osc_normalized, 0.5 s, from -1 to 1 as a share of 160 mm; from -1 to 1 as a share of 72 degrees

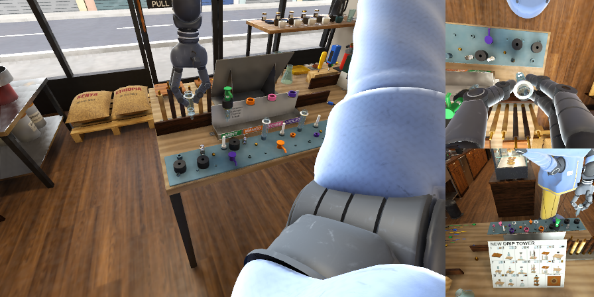R 642 -430 1048, 3 6 -100, 42 91 7, 15, tips 0 -17 176, 15 20 178, -15 20 178. Base. Camera 114 -66 1374, 54 -52 -66, -70 -71 0

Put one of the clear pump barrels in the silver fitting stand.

[-0.074, -0.730, 0.296, 0.000, 0.000, 0.000, 0.99, 0.000, 0.000, 0.000, 0.000, 0.000, 0.000, 0.000, 0.000, 0.000, 0.000, 0.000, 0.000]
